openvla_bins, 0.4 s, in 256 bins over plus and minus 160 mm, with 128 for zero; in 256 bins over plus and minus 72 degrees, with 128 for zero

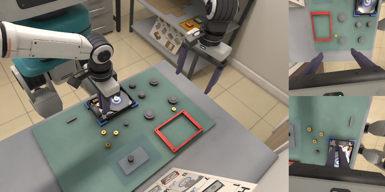R -139 40 711, -9 62 78, -61 -65 45, 12. L 168 -56 700, -9 62 78, -71 -59 39, 112. Base. Camera 634, 9 -62 -78

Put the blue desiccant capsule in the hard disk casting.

128 130 131 128 128 128 55 128 128 128 128 128 128 222 128 128 128
